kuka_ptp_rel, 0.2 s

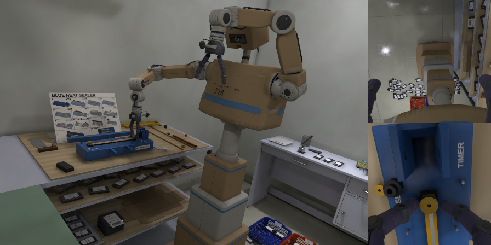R joints 67 63 -87 92 -73 -11 34, 340 -446 97, 0 0 -100, 12 99 0, 27, tips 0 -22 146, 0 21 146. L joints 159 -8 -130 80 -49 75 -88, 342 59 524, 0 0 -100, 0 -100 0, 126, tips 0 75 146, 0 -74 147. Torso joints 653. Base. Camera 1171 760 600, -69 -68 -25, -72 68 15

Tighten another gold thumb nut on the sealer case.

R: PTP_REL {A1 3.63, A2 0.17, A3 -5.67, A4 1.05, A5 2.34, A6 0.78, A7 -19.60}
R: GRIP(28.3)
R: SET_thumb({thumb_x 0.0, thumb_y -0.6, thumb_z -1.1})
